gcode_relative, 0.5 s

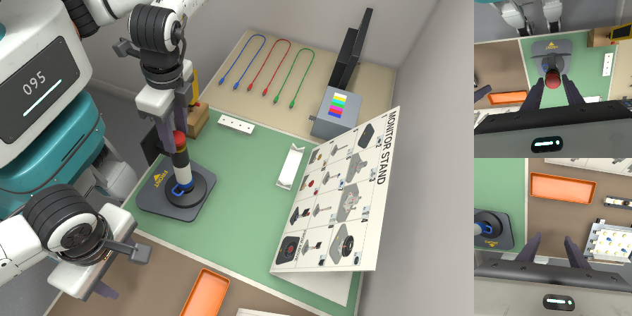R 380 -200 178, 0 0 -100, -8 -100 0, 62. L 363 81 251, 0 0 -100, 1 100 0, 48. Base. Camera 607 -271 770, -16 55 -82, 94 33 4

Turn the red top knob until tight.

T2 G91 G1 X0.1 Y0.1 Z0.6 A0.0 B0.0 C58.7 S48.0
